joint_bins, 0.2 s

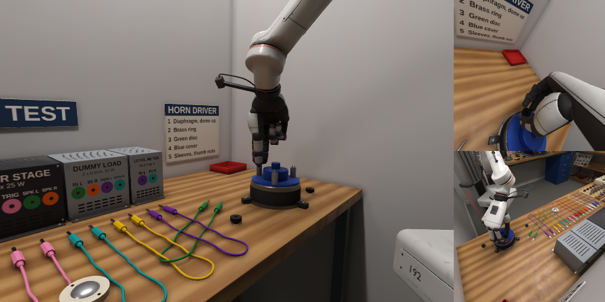R joints 48 10 118 -61 44 76, 356 -468 915, 0 0 -100, -17 -99 0, 24, tips 21 43 177, 34 88 178, 8 89 177, -14 61 80, -31 60 72. Torso joints 465. Base. Camera 422 260 1038, 4 -99 -14, -100 -4 0

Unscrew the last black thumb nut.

117 147 102 121 190 161 62 128 126 128 128 130 128 128 129 128 128 127 132 128 126 132 128 128 128 128
